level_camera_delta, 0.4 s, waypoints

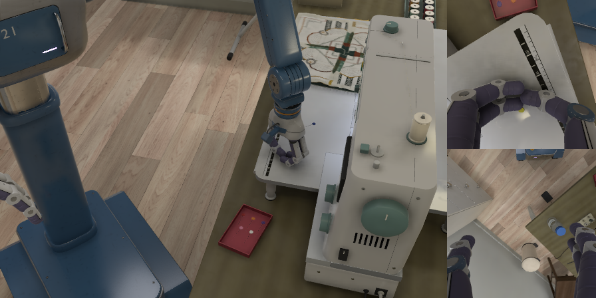R -317 521 397, 2 100 -2, 82 0 57, 126, tips 0 -75 146, 12 74 147, -12 74 147. L 126 911 913, 2 100 0, -70 1 71, 0, tips 0 8 129, 12 -5 130, -12 -5 130. Camera 1006, -2 69 72, 100 2 0

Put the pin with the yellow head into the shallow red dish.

R500500500 L499487498500500500500t500497499i500502498m500502498
